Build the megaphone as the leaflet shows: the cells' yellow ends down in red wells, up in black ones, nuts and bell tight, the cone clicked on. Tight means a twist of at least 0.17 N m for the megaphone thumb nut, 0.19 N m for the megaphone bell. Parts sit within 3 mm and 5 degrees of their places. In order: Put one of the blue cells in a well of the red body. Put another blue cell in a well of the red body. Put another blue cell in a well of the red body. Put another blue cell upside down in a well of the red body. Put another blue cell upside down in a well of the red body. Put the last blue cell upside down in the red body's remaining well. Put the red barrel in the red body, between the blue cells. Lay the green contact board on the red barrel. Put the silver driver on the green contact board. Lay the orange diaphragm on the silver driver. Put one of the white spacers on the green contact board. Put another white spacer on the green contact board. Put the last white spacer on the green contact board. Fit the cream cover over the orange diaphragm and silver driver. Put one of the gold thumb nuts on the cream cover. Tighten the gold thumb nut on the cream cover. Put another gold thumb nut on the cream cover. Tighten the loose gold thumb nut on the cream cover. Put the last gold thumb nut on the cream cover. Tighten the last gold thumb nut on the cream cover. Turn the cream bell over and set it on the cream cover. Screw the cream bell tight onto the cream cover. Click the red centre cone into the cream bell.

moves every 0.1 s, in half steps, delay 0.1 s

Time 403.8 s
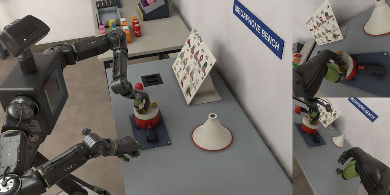C536 R464739486517597514576478561019t515530624i524564625m506564625r490540566l479539559e377703420 L471760584500600501428500431020t515472624i524437626m506436625r490460566l479461560e445691639

Lt500499500i500502500m499500500
L497500503500514500500t501487497i499505498m500504497r500500499l500499499
L497500503500536500500t502477493i498510496m499509496r500500497l501500497
L499500504500562500500t503472490i497513495m500512495l501500497
L499498502498582499500t502474490r500500497l501500497e464482565
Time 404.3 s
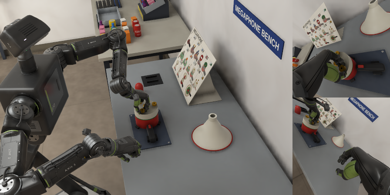C536 R464739486517597514576478561019t515530624i524564625m506564625r490540566l479539559e377703420 L471761584499600501416500445015t516470624i524440625m506438624r490460564l479461558e443690645

Re502504501 L499498502498598499500t502473490i497514495m500511495r500500497l501500497
L499500502498608499500i498514495m499512495r500500497e438486583
L498498501498608499500r500500497l500500498
L498498501498604499500
L498500501498592499500t501474490r500499497l500499498e465468530
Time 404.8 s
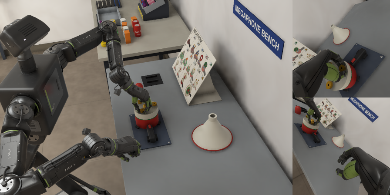C536 R464738486518597514576478561019t515530624i524564625m506564625r490540566l479539559e377703420 L471761584499600501406499534014t516469624i524440625m505439624r491460560l479461554e428686663

L498498501498572499500
L498498501498556499500
L500500500498552499500r499499499l500499499
L500498500500550500500t500482494i498509497m501508497r499499499e506488491
L500498500500548500500t501481494i498510497e503520503
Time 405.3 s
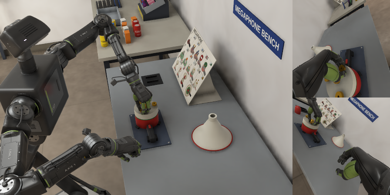C536 R464739486518597514576478561019t515530624i524564625m506564625r490540566l479539559e377703420 L471761584499600501443499582014t515469624i524440625m505439624r490459557l479459552e426678663

L500500500498548499500t501478492i497511496m500510496r500499499l500499499e502542507
L499500502498550499500t501478492m500509496e502554507
L498498501500562500500t501476491i497512496m500510496r500499499e508570500
Re500502500 L499498502500578500500t501473490i498513495m500511495r500499499e521570485
L498500501498590499500
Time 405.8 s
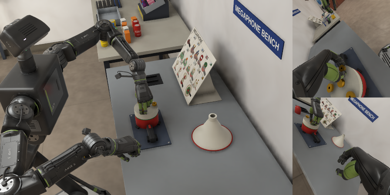C536 R464739486518597514576478561019t515530624i524564625m506564625r490540566l479539559e377703420 L471761584499600501492499600015t515469624i524440625m506439625r490458556l478458551e428693663

L498500499498602499500
L498498499500610500500e563514422
L498498499500614500500
L498498499501614498500
L496498501501614498500e550490406
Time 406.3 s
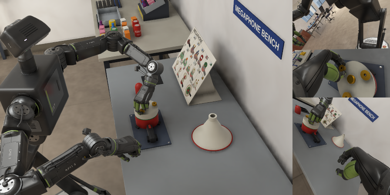C536 R464739486517598514576478561019t515530624i524564625m506564625r490540566l479539559e377704420 L471761584499600499578501562014t515469624i525440625m506438625r490457556l478458551e442698645

L496498501502614499500
L498500501502614499500e533488418
L498498501502610501500
L498498501502602499500e517484445
L498498501502588499500e512470456
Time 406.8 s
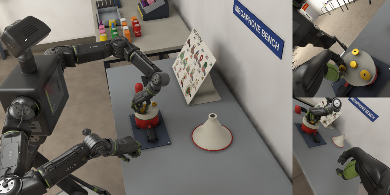C536 R464739486517597514576478561019t515530624i524564625m506564625r490540566l479539559e377704420 L471761584499600499594501465014t515469624i525441625m506439625r490457556l478458551e450694627

L497498503502568499500e506466471
L497498503502546499500
L497498503502522499500
hold
hold
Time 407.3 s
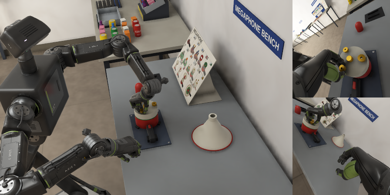C536 R464739486517597514576478561019t515530624i524564625m506564625r490540566l479539559e377704420 L471761584499600500569501428014t514469624i525441625m506439625r490457556l478458551e450690623

L497498503500494500500t502477492i497511496m500510496
L497496503500484500500t501490497i499505498m500504498
L497494503502462499500t500501500i500499500m500499500
L498492501502440499500t500503500i500497500m500497500
L498492501501416498500t500504500i500495500m500496500e493506527
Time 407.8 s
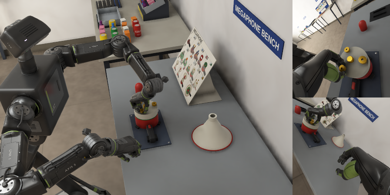C536 R464739486517597514576478561019t515530624i524564625m506564625r490540566l479539559e377704420 L471760584498600501583502444018t514471624i525439625m506437625r490457556l478458551e450692625

L497494503501396498500t501506500i500492500m500493500r500501504l500501503e488506544
L499498504502388501500t501504500i499493500m500495500r500501503
Re504500501 L499500504500386500500t501501500i499496500r500502506l501502506e475508570
L499498502501388498500r500501504
L499496502501388498500l500500503e458498586
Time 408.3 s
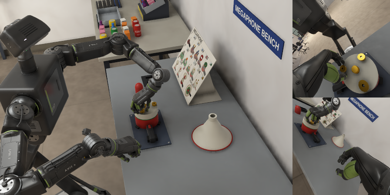C536 R464739486517598514576478561019t515530624i524564625m506564625r490540566l479539559e377703420 L471760584499600501593501537031t515476624i524430625m506431625r490459561l479460556e444693642

L499498502500386500500r500500502l500500502
Re504500501 L499498502500388500500r500500502l500500502e444488582
L499498502501392498500r500500502
L499498502499396498500r500500502e449470557
L498498501499412498500
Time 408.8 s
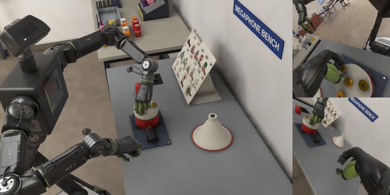C536 R464739486517598514576478561019t515530624i524564625m506564625r490540566l479539559e377703420 L471760584498600501516499599030t515476624i524430625m506430625r490459564l479460559e430689661

L498496501501430498500
L498496499501440498500e485456508
L498498499500444500500l500501501
L498498499500446500500e496476499
L496500501500448500500
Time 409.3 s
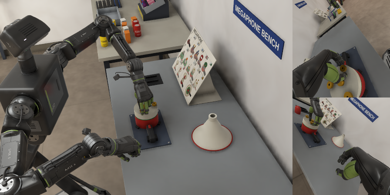C536 R464739486517597514576478561019t515530624i524564625m506564625r490540566l479539559e377703420 L471760584499600501455498589030t515476624i524430625m506430625r490459565l479461560e426679664

L496498501500446500500
L499498502500440500500
L501498502501432498500
L501498502501428498500
L500498500501416498500e536518466
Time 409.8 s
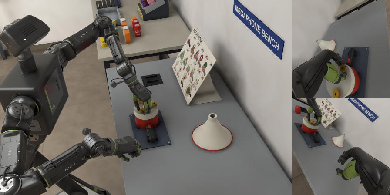C536 R464739486517597514576478561019t515530624i524564625m506564625r490540566l479539559e377703420 L471760585499600501414498551030t515476624i524430625m506430625r490459566l478461560e427684664

L500498500500402500500
L500498500500394500500e562510424
L498498499502390501500
L498498501502396499500
L496498501502412501500e542514422
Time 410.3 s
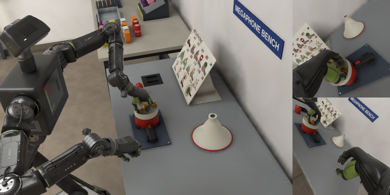C536 R464739486517597514576478561019t515530624i524564625m506564625r490540566l479539559e377703420 L472760585500600500408500461030t515476624i524430625m506430625r490459566l478461560e442688646

L495498503502432501500
L498498501502452501500
L497500503501474502500
hold
Lm500499501
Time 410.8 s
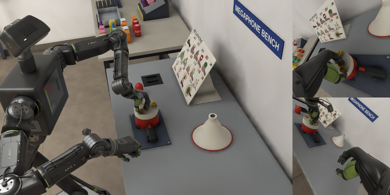C536 R464739486517597514576478561019t515530624i524564625m506564625r490540566l479539559e377703420 L472759585500600501436500423030t515476624i524430625m506431625r490459566l478461560e446690637

L497500503500500500500
hold
Lt500498500i500502500m500501501
L497504503t500495500i500505500m500504500
L497508503m500505500
Lt500496500i500505500m500505500
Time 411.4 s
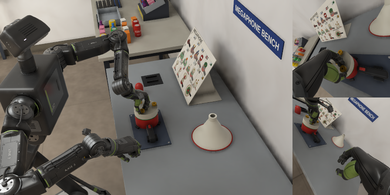C536 R464739486518597514576478561019t515530624i524564625m506564625r490540566l479539559e377703420 L471760585500600501436501423023t515473624i524435625m507435625r490459566l478461560e446691637

Lt500501500i500505500m500504500
Lt500501500i500505500m499505500
Li500505500m499500500
L498504501498514501500i499506500
L498504501498536501500t501490498i499503499m500503499l501500499
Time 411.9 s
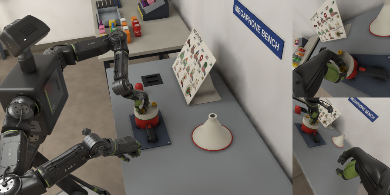C536 R464739486517597514576478561019t515530624i524564625m506564625r490540566l479539559e377703420 L472760585500600501433501426019t515474625i524440626m506439625r490459566l478461560e446691638

L497504503498562501500t502480494i498508496m500508497r500500497l501500497e478484542
L498502501498582501500t502471490i497513494m500512495
L498500501498598499500t502472490r500500497l501500497e454484579
L498500501498610499500t501473490m499512495r500500497l501500497
L498500501498612499500
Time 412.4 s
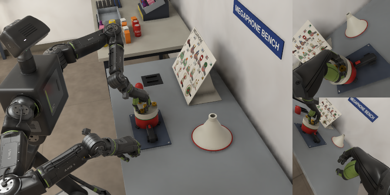C536 R464738486518597514576478561019t515530624i524564625m506564625r490540566l479539559e377702420 L472761584499600501400499494015t516471624i524441625m506440624r490460562l480461556e436686655

L496500501498608499500r500500497l500500498e440486567
L496500501498596499500r500500497l500500498e458470538
L498500501498578499500
L496500501498564499500e488468505
L496500501498558499500t500475490r499499498l500499499
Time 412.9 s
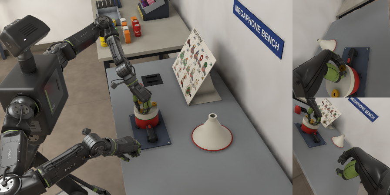C536 R464739486517597514576478561019t515530624i524564625m506564625r490540566l479539559e377703420 L471761584499600501427499569014t516470624i523440625m505441624r491460558l479461553e426680664

L498500501498552499500
L499500502498546499500e502500499
L499500502500544500500m501512494r500499499l500499499
L499500504500548500500
L499500504500556500500
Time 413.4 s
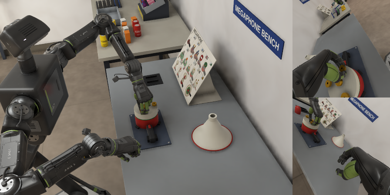C536 R464739486518597514576478561019t515530624i524564625m506564625r490540566l479539559e377703420 L471761584499600501465499594015t516470624i524440625m506440624r490458556l478459551e427680663

L497500503500564500500t500475491m499513494r500498499l500499499
L497500503498570499500
L497500503498586499500e537534464
L497500503500602500500
L499500502500610500500e558518425
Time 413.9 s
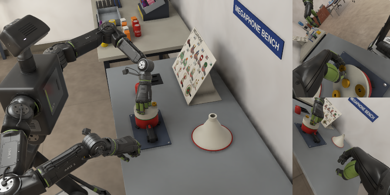C536 R464738486518597514576478561019t515530624i524564625m506564625r490540566l479539559e377702420 L471761584499600500538500592015t514470624i524440625m505440625r490457556l478459551e435691656

L499500502500614500500
L497500503500614500500e551508410
L497500503500612500500
L499500504501614498500e539498411
L499500504501614498500
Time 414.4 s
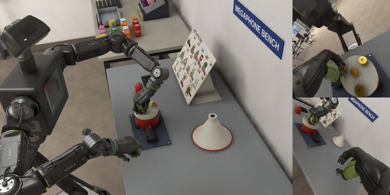C536 R464739486517598514576478561019t515530624i524564625m506564625r490540566l479539559e377703420 L471761584499600499599501512015t514470624i523441625m505440624r490457556l478459551e447692634

L499500502501606498500e520490435
L499500502501594498500
L499500502501576498500
L499500502502554499500
L499500502502530499500
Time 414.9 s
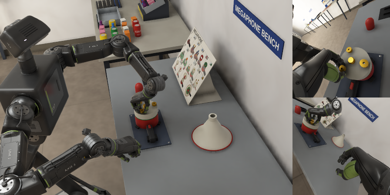C536 R464739486518597514576478561019t515530624i524564625m506564625r490540566l479539559e377703420 L471761585498600500579501439015t514470624i523441625m505440624r490457556l478459551e450690624

hold
hold
L497498503500492500500t502479493i498510496m500511495e501494496
L497496503500482500500t501492498i499504499m500504498
L498494501501462498500t500501500i500499500m500499500
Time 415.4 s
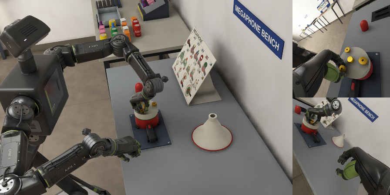C536 R464739486517597514576478561019t515530624i524564625m506564625r490540566l479539559e377703420 L471761585498600501580502440015t514471624i523441625m505440625r490457556l478459551e450690623

L498492501499440498500t500503500i500497500m500497500
L498494501499414498500t500504500i500495500m500496500e493510533
L498496501500396500500t501505500i500492500m500493500r500501502l500501501
Re504500501 L499498502500388500500i500493500m501494500r500502506l501502505e478508565
L499498502500388500500t501501500i500496500r500502504l500501504
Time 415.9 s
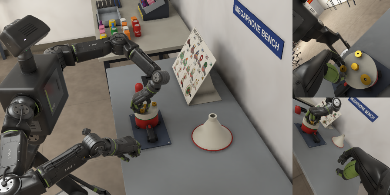C536 R464739486517597514576478561019t515530624i524564625m506564625r490540566l479539559e377703420 L471760584499600500599501517030t514477624i524432625m505432625r490458558l478460552e447692635

Re502504501 L499498502500386500500r500502507l501501506e460498585
L498498501500386500500
L498498501500386500500t500499500m500500501r500501504l501501504e446488585
L499498502499386498500r500500502l500500502
L499496502499396498500
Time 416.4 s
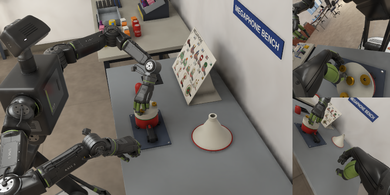C536 R464739486517597514576478561019t515530624i524564625m506564625r490540566l479539559e377703420 L471760584499600501533499594030t515476624i524431625m506431625r490460565l479461559e434690657

L498496501498408499500e457468544
L498498499498420499500
L498498499501436498500
L498498499501448498500
L498498499500452500500
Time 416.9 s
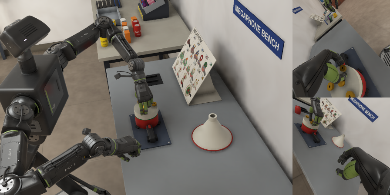C536 R464739486518597514576478561019t515530624i524564625m506564625r490540566l479539559e377703420 L471760584499600501464499593030t515476624i524431625m506431626r490460566l479461559e427680664

L496498501499454502500e499480496
L496498501499454502500e493510511
L498498501500452500500e491538518
L499498502501450498500e494552515
L501498502501438498500e500560508
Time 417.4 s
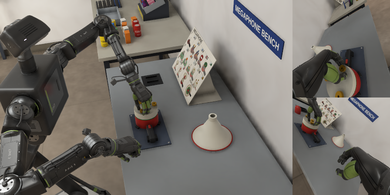C536 R464739486517597514576478561019t515530624i524564625m506564625r490540566l479539559e377703420 L471760584499600501428499569030t515476624i524431625m506431626r490460566l479461559e425684666

L501500502500420500500
L501498502500404500500
L500496500502394499500
L500498500502388499500
L498498499502386501500e569518407
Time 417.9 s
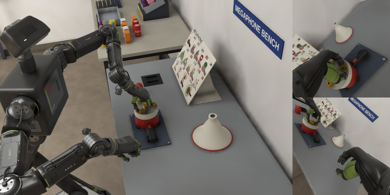C536 R464739486518597514576478561019t515530624i524564625m506564625r490540566l479539559e377703420 L472760585500600500401500487030t515476624i524431625m506431626r490460566l479461559e435694656

L498500501502390501500
L498500501502404501500e548500416
L496500501503420503500e538478428
Re500496500 L495498503503442503500m500499500e523468444
L495500505502462501500e514472464
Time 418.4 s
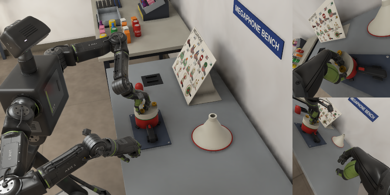C536 R464738486518597514576478561019t515530624i524564625m506564625r490540566l479539559e377703420 L471760584500600500441500419029t515476624i524431625m506432625r490460566l479461559e447692636

L496502505500482500500
Lm499497500
Lm499496501
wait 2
L499504504499500502500t500496500i500505500m500502501
L498506506m500503501
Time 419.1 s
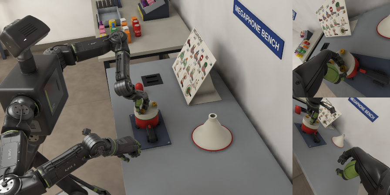C536 R464739486518597514576478561019t515530624i524564625m506564625r490540566l479539559e377703420 L471760585500600501448501414029t515476624i524431625m506433624r490460566l479461559e447690634

Lt500496500i500505500m500503501
Lt500501500i500505500m500503501
Li500505500m500504500
L498506501499504502500i500506500m500505500
L496506501499520502500i500506500m500505500
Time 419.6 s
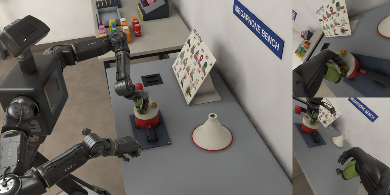C536 R464739486518597514576478561019t515530624i524564625m506564625r490540566l479539559e377703420 L472760585500600501448501414021t515475624i524439626m506438625r490460566l479461559e447690634

L496504501498542501500i500502500m500502500
L498504499496566501500t501489498i499505498m500502499r500500499l500500499
L498504499498586501500t502478494i498510496m500505497r500500497l500500497e472482559
L498502499498598501500t502470490i497515494m500509495l501500497
L498502499498606501500t502472490m500510495r500500497e448482585
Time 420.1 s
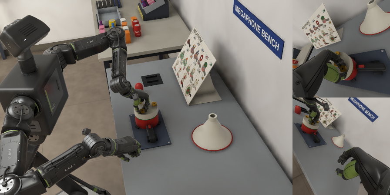C536 R464739486517597514576478561019t515530624i524564625m506564625r490540566l479539559e377703420 L472761585499600501411500453016t516472624i524441626m506442624r490460564l478461558e441687647

L496502499498610499500t502472490i496516494m500512495r500500497l501499498
L496500501498610499500l501500498
L496500501498602499500r500500497l500500498e447484556
L494502500498592501500t503473490i497518493l500500498e465468530
L494502500498578501500r500499497l500500498
